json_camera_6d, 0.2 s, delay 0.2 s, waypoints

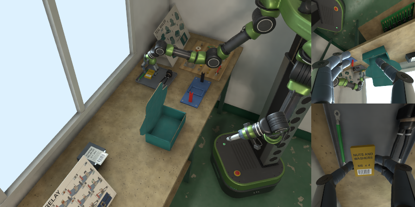R -41 -211 2031, -4 74 67, 92 29 -27, 45, tips 0 -30 145, 12 33 146, -12 32 146. L 385 157 1411, -30 26 92, -88 29 -37, 59, tips 0 38 146, 12 -37 146, -12 -38 147. Base. Camera 2243, 0 -67 -75
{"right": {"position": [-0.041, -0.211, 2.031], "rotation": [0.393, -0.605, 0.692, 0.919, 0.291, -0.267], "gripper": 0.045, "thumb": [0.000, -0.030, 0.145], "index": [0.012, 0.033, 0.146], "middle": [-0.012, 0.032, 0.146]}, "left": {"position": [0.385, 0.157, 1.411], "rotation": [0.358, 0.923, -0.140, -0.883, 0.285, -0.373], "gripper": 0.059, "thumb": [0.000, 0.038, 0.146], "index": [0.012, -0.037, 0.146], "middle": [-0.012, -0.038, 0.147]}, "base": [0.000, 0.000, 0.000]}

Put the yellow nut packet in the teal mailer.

{"right": {"position": [0.008, -0.170, 1.984], "rotation": [0.385, -0.607, 0.695, 0.922, 0.285, -0.261], "gripper": 0.030, "thumb": [0.000, -0.022, 0.143], "index": [0.012, 0.029, 0.145], "middle": [-0.012, 0.022, 0.145]}, "left": {"position": [0.385, 0.158, 1.411], "rotation": [0.359, 0.923, -0.139, -0.883, 0.287, -0.372], "gripper": 0.059, "thumb": [0.000, 0.039, 0.146], "index": [0.012, -0.037, 0.147], "middle": [-0.012, -0.038, 0.147]}, "base": [0.000, -0.001, 0.001]}
